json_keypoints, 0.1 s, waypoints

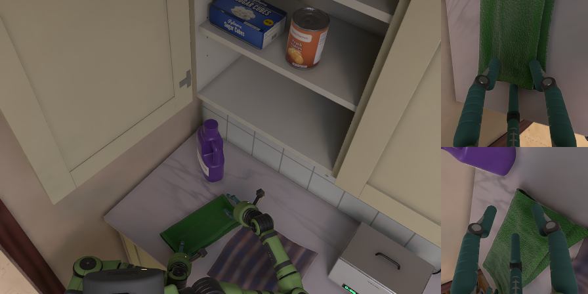R 457 -462 83, 81 13 -58, -15 -90 -41, 55. L 365 -225 31, 70 -30 -64, -64 -66 -39, 47. Camera -307 -61 1534, 56 -25 -79, -39 -92 2
{"right": {"points": [360.1, -476.8, 152.2, 462.6, -427.6, 98.2, 451.3, -495.6, 67.5]}, "left": {"points": [280.5, -188.3, 107.8, 343.6, -246.8, 17.7, 386.3, -202.5, 43.6]}}

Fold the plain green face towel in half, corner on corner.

{"right": {"points": [359.5, -477.7, 152.0, 461.6, -427.9, 97.9, 450.6, -496.0, 67.2]}, "left": {"points": [279.1, -186.1, 104.0, 343.8, -244.1, 15.8, 383.4, -203.7, 39.6]}}
